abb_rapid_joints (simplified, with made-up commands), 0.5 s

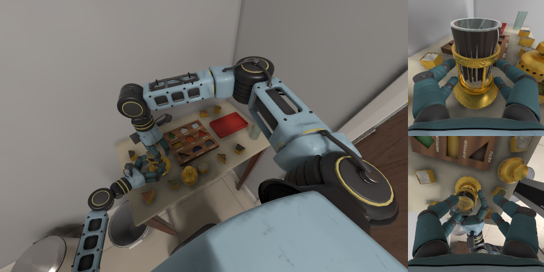R joints 96 25 -98 97 95 -85 -120, 453 -49 160, -1 0 -100, -98 -20 1, 57, tips 18 -37 131, 19 37 131, -19 37 131, -19 -37 131. L joints 4 12 -22 95 79 -50 18, 476 -24 49, 34 -90 -27, -94 -35 0, 68, tips 18 42 131, 19 -42 131, -19 -42 131, -19 43 131. Torso joints 697. Base. Head -33 50. Camera 118 -41 592, 53 -35 -77, -54 -84 0
T_ROB_R: MoveAbsJ [96.3,25.0,-97.7,97.0,95.4,-84.5,-120.3], v10, fine, tool0;
T_ROB_R: g_MoveTo 57.5;
T_ROB_R: Set_thumb [18.3,-37.1,131.3];
T_ROB_R: Set_index [18.6,36.6,131.0];
T_ROB_R: Set_middle [-18.6,36.7,130.9];
T_ROB_R: Set_ring [-18.6,-37.0,131.0];
T_ROB_L: MoveAbsJ [3.8,12.4,-21.8,94.8,79.2,-50.3,18.2], v10, fine, tool0;
T_ROB_L: g_MoveTo 67.8;
T_ROB_L: Set_thumb [18.4,42.1,130.8];
T_ROB_L: Set_index [18.6,-41.9,130.9];
T_ROB_L: Set_middle [-18.6,-42.4,130.8];
T_ROB_L: Set_ring [-18.6,42.5,130.8];
Set_torso [696.5];
Set_base [0.0,0.0,0.0];
Set_head [-33.0,50.5];

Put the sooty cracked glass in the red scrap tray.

T_ROB_R: MoveAbsJ [93.4,18.9,-101.2,88.0,93.4,-79.9,-122.8], v150, fine, tool0;
T_ROB_R: g_MoveTo 58.1;
T_ROB_R: Set_thumb [18.2,-37.3,131.3];
T_ROB_R: Set_index [18.6,37.5,131.0];
T_ROB_R: Set_middle [-18.6,36.3,130.9];
T_ROB_R: Set_ring [-18.6,-37.1,130.9];
T_ROB_L: MoveAbsJ [3.8,12.6,-21.8,95.5,78.9,-50.4,19.0], v10, fine, tool0;
T_ROB_L: Set_index [18.6,-42.2,130.9];
T_ROB_L: Set_middle [-18.6,-42.8,131.1];
T_ROB_L: Set_ring [-18.6,42.1,130.8];
Set_torso [692.7];
Set_base [-0.2,-0.2,0.0];
